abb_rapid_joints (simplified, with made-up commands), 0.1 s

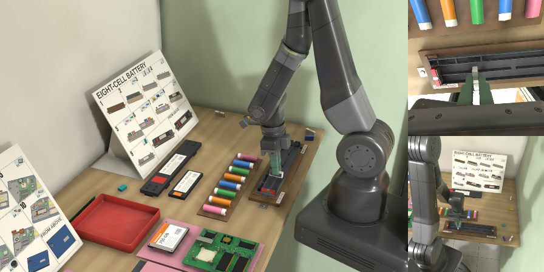R joints -10 32 125 -2 31 -4, 317 -24 56, -13 -4 -99, 28 -96 0, 9. Torso joints 456. Base. Camera -291 1043 842, 56 -67 -49, -77 -64 -1
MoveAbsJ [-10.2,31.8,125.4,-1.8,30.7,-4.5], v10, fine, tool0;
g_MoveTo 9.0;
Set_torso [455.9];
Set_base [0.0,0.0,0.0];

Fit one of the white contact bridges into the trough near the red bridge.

MoveAbsJ [-10.2,31.8,125.3,-1.7,30.8,-4.5], v10, fine, tool0;
g_MoveTo 0.0;
